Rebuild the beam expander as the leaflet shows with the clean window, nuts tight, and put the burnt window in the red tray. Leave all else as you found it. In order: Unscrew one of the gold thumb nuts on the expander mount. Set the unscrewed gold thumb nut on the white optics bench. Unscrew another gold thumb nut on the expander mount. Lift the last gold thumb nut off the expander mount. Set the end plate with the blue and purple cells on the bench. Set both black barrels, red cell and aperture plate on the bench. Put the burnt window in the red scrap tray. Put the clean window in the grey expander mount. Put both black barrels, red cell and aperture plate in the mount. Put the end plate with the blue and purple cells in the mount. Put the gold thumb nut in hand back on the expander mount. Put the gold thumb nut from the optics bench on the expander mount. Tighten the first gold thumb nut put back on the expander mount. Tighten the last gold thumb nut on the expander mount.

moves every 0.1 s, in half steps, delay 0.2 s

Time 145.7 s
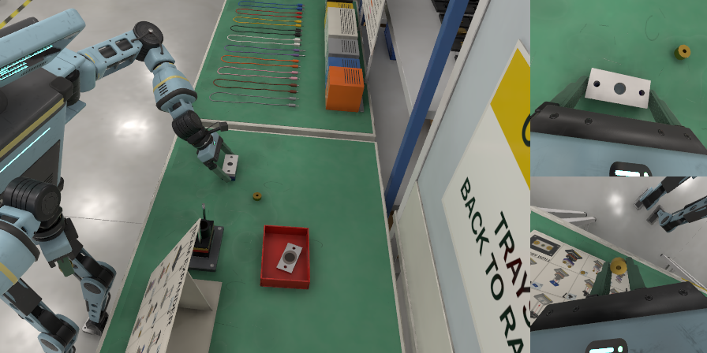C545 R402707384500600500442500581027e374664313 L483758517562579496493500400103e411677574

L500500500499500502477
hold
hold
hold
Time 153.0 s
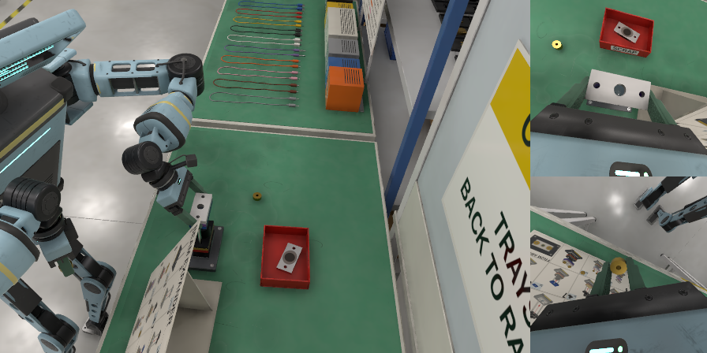C545 R402707384500600500442500581027e374664313 L470721436561579495492500400092e453669514

L496510502
L495510501
L496510502
L497510501
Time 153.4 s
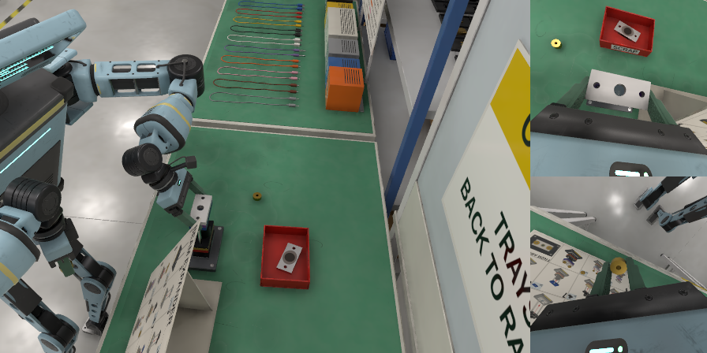C545 R402707384500600500442500581027e374664313 L470723437561579495492499400092e453670514

L498506499
L501504498
L502504497
hold
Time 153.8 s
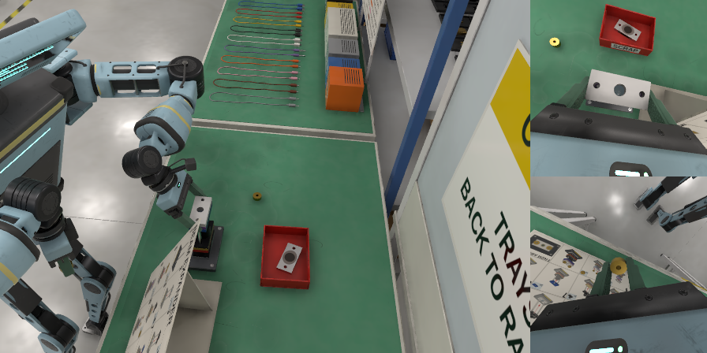C545 R402707384500600500442500581027e374664313 L470724437561579495492499400092e453671514

L502506497
L503504495
L502502497
L501504498
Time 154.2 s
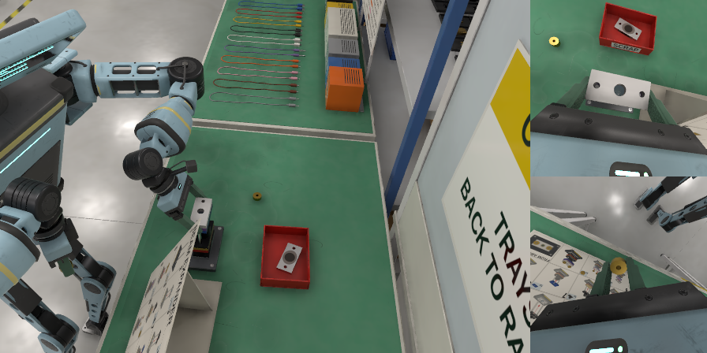C545 R402707384500600500442500581027e374664313 L470725436561579495492500400092e453671513

L501510498
L498508499
L497504501
L496504502
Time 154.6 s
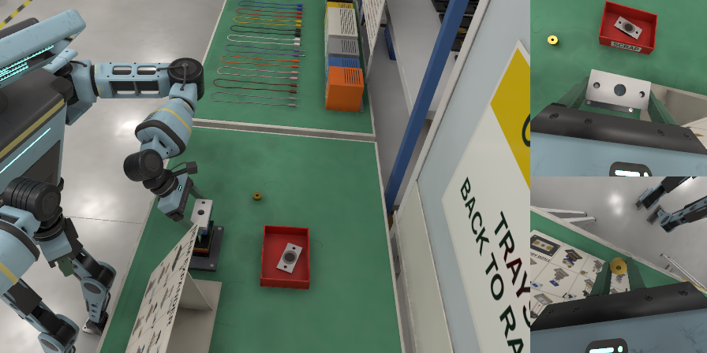C545 R402707384500600500442500581027e374664313 L470727436561579495492499400092e453672513

L495504504
L496504502
L496506502
L497510501
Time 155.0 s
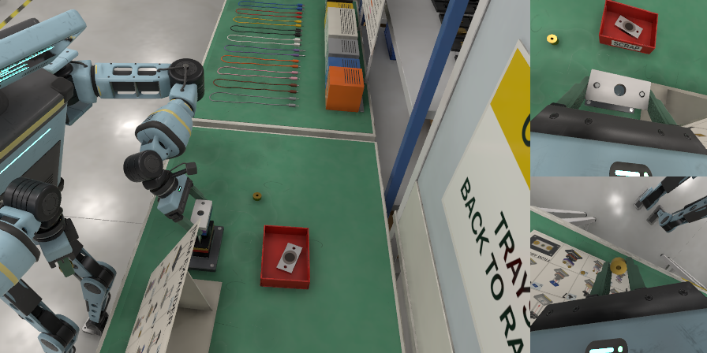C545 R402707384500600500442500581027e374664313 L470728437561579495492499400092e453673514

L498508499
L499504497
L502504497
L503504495
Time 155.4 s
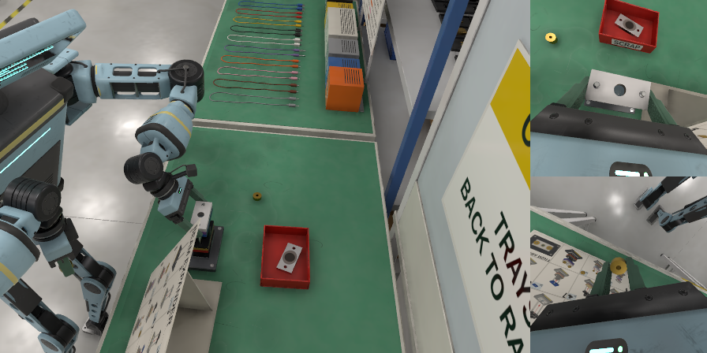C545 R402707384500600500442500581027e374664313 L470729437561579495492499400092e453674513

L502506497
L498504499
L498508499
L499508502
